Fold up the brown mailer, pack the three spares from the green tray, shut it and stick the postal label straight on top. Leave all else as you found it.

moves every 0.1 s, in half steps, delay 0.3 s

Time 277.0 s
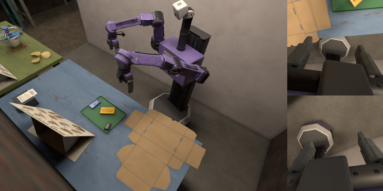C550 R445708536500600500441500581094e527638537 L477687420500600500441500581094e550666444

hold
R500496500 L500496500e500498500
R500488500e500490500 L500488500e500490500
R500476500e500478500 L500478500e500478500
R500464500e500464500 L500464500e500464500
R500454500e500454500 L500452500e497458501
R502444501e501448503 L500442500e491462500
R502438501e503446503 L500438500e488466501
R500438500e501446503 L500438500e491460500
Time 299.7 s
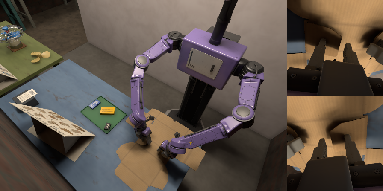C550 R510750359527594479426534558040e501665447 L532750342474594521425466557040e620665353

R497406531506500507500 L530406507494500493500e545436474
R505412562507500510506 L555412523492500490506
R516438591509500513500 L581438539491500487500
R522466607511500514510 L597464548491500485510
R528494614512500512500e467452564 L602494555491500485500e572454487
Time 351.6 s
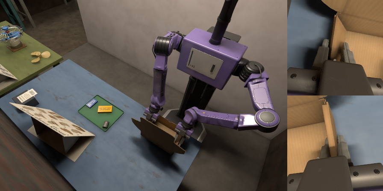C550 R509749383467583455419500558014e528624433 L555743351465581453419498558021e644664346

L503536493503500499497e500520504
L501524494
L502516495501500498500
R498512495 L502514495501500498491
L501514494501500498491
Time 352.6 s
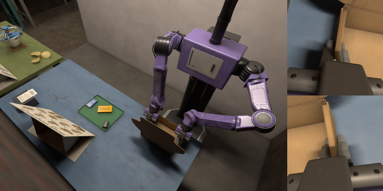C550 R509749383467583455419500558014e528624433 L556748350467582453418500557012e643667347

L499524497
L499528497
hold
L499530497
hold
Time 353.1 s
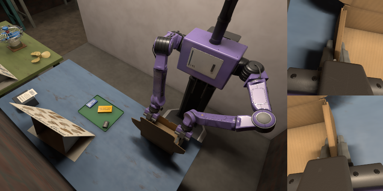C550 R509749383467583455419500558014e528624433 L556748350467582453418500557012e643667347

L497532497
hold
hold
hold
L497534497500500500510
L497534497500500500508
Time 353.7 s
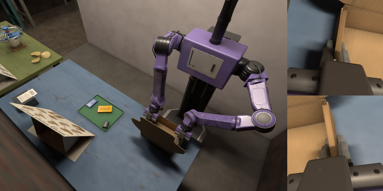C550 R509749383467583455419500558014e527624433 L556748350467582453418500558012e643667347

hold
hold
hold
hold
R498512495497498503510 L499520493493500501504
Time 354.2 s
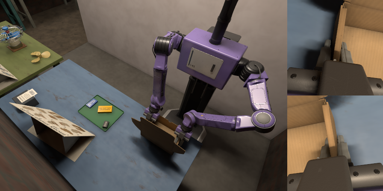C550 R509749383467583454419500558014e527624433 L555750351467583455419499558020e643667347

L499516493
L499512493
R498510495
L499514493495498502500
hold
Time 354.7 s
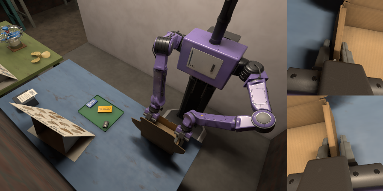C550 R509749383468583454419500558024e528624433 L555749351467583455419500558024e643667347

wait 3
R498470495 L501474494
R497430497 L501432494
R499394502497500501500 L503394499497500501500e521452492
R507386519503502499503 L515386511502500496503e530448492
R518396543512502492500 L532396530511500490500
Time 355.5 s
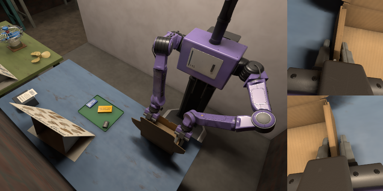C550 R509747383468583454418500558024e529619435 L555747351468583455419500558024e644664346

R524414559519500487500 L546414543519500487500
R518448548517500488500e545444542 L537448534517500488500
Re508474526 L520476518
Re474496514
Re454500514
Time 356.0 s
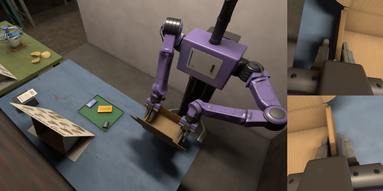C550 R512724390472587460418500558027e541599446 L561724356471587461419500558028e651653345

Re441502519
Re428506524
Re413514531
R501496507503500499503e415514538 L506498501503498499503
R510478535512500492500e441492557 L528480521512498492500
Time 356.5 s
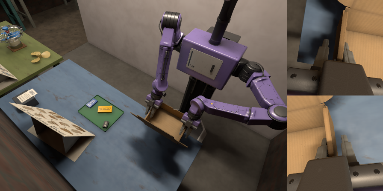C550 R513723392474589462418500558027e532599450 L562722357473589462419500558028e651652345

R523458561522500486500e462474575 L547458541522500486500
R523460556519500487500 L545460540519500487500
L529478522
R496498514 L513498501503500497497
L504504491501500498500
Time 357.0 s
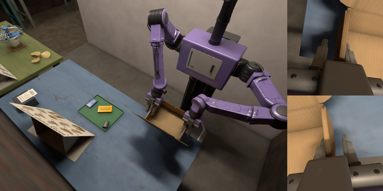C550 R516718398478593469418500558032e520597462 L567718362478593470419500558033e654648345

hold
hold
hold
hold
hold
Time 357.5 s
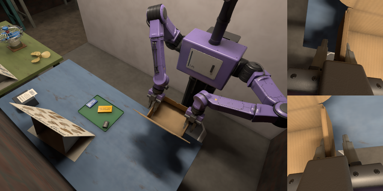C550 R517717399480594472418500558032e519597463 L568717364481594472418501558032e654647345

hold
R479526493490502507500 L498528481493500506500
R471552482483502512500e508528449 L490554469483500512500
R468572474478500514500e475556443 L485574460477500516500
R467574467477500516500e440578457 L483576455477500516500e500552500
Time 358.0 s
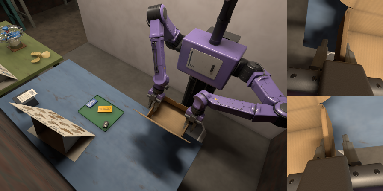C550 R517717399480594472418500558032e520597462 L568717364481594472418501558032e654648345

R463572466473502516500 L480574456477500518500e497552503
R462570467472502518500 L480572456474500519500e496556505
R463568466470502517500 L481570454473500521500
R467566467473500516500 L483568455474500519500
R475554478482500511500 L492556465481500513500
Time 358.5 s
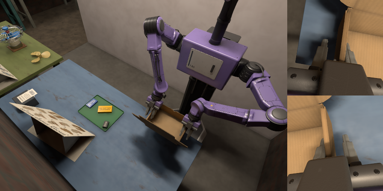C550 R512732392469585457418500558032e511613450 L563732356470585457418500558032e650659345

R482538492490500507500 L500540480
R488522503 L504524491
R490516507 L507518494
R491514505 L507516494
R491514505 L507516494
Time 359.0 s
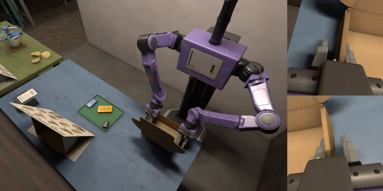C550 R508745386462575445418500558032e508628444 L559744350462575446418501558032e647666346

R490516502 L505516494
R490518502 L504518495
R492518503 L504518495
R493518501 L504520495
R493518501 L502520495
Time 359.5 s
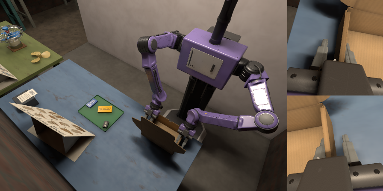C550 R508746386462574445418500558032e507629444 L559746350461574445418500558031e646667347

R491518500 L502520495
R491518500
hold
hold
hold
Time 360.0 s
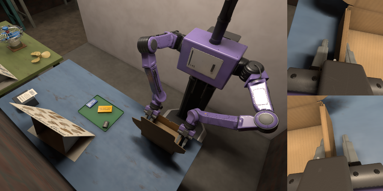C550 R508747386463575446418501558031e507630444 L559747351461575446419500558031e646667347

hold
hold
R492518499 L502518495
R492520499 L501520494
R492522499 L501522494
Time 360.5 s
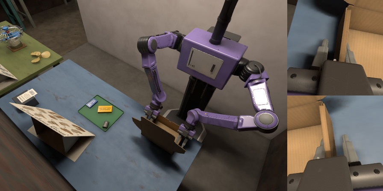C550 R508747386463576446418501558031e507630444 L559747351462575447419500558031e646667347

R492522499 L501524494
R492522499
R493522497 L500524496
R493522497
R493522497
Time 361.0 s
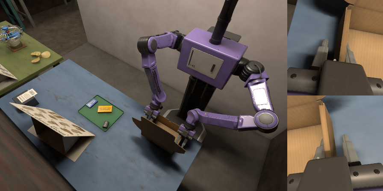C550 R508747386463576446418501558031e507630444 L559747351461575447419499558031e646667347

R493522497
hold
hold
L501522494
hold
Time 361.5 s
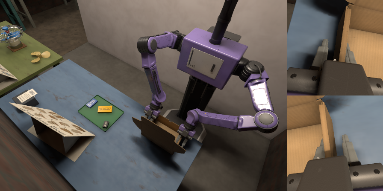C550 R509748386464576446418502557031e507630444 L559747351461576447419499558031e646667347

hold
hold
hold
hold
hold
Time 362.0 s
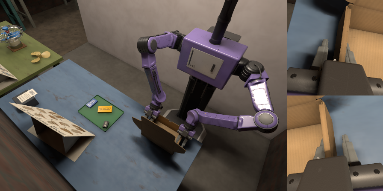C550 R509748386464576447418502557031e507630444 L559747351462576448419499558031e646667347

hold
hold
hold
R493522497 L501522494
L499524493
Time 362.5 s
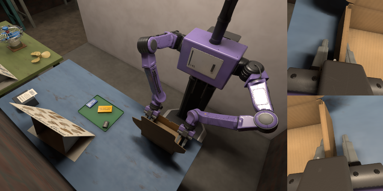C550 R509748386464577447418501557031e507630444 L559747351462576448419499558031e646667347

R493524497
L499526493
R493526497
hold
L499526493
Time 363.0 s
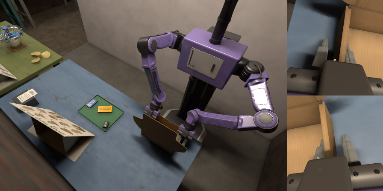C550 R509748386464577447418502557031e507630444 L559748351462576448419499558031e646667347

hold
hold
L499526493
R493524497 L499524493
R494518495 L498518495
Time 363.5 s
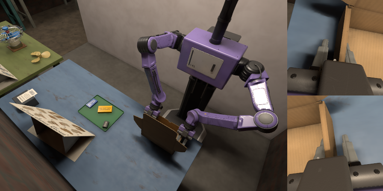C550 R509748386465577447418502557031e507630444 L559748351462576448419499558030e646667347

R496510494 L495510496
R500500491 L492502499
R503492488 L488492501
R506480487 L486482502
R504466491496502505500 L490468502496498500500
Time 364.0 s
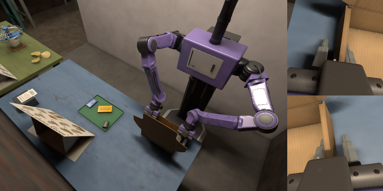C550 R509748386464577447418501557030e507630444 L558747351462576448419499559030e646667347

R503438497502502501500 L497440503502498496500e510472493
R506414505509502495500 L505416509510500493500e521458492
R510402516516500490500 L511402514516500490500e528446491
R512408527522500486500 L521406521520500485500e525444494
R517424545526500481500e541406554 L534424531526500481500
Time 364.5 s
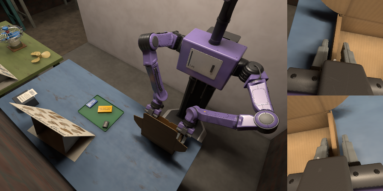C550 R510737385463577448419500558030e510620446 L557737352463577448418500558030e646663346

R522440558529500480500e553416548 L545440540529500480500
R525450566530500478500e553426548 L553452548531500479500
R525458562529500480500e535446549 L552458546529500480500
R519472541520500485500e512470536 L536472532520500485500
Re498490519
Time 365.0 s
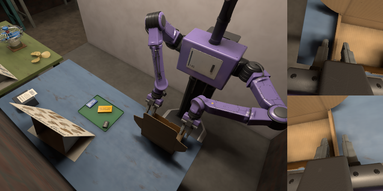C550 R514720395474590464418500558030e520599458 L565720359474590464419500558030e653652345

hold
hold
hold
hold
hold
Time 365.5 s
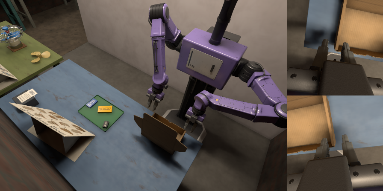C550 R516717400480594472418500558030e522595463 L569716363480594472419500558030e655649345

R501500503
R501500503
hold
hold
R519498535510502493500 L527498523510500492500
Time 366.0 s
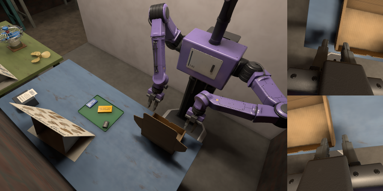C550 R516717401480594472418500558030e522595463 L569716363480594472419500558030e655649345

R537494568520504485500 L553494544522502486500
R553492592527506479500 L571492561529504480500
R555492597530506476500 L574490564530506478500e537494506
R555492597530506476500 L574490564530506476500e532496506
R552492589530504478500 L571490556530506478500e532498508
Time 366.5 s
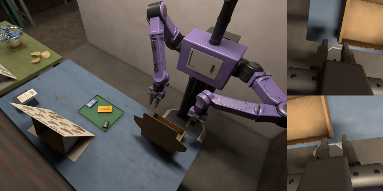C550 R522716410486597481420500560030e517595469 L577716369487597482419500559030e660647346

R536496560520502485500 L549494538520504485500
R519498531 L524498520510502492500
L506500505
hold
hold
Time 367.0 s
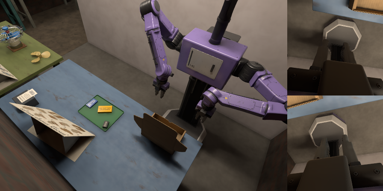C550 R531714426500600498421501562030e510596478 L590714380499600499422500562030e666646347

hold
R500500500
R499500497
R500500491497502501500
R499500482491502500500
R500500471484502501500e497506503
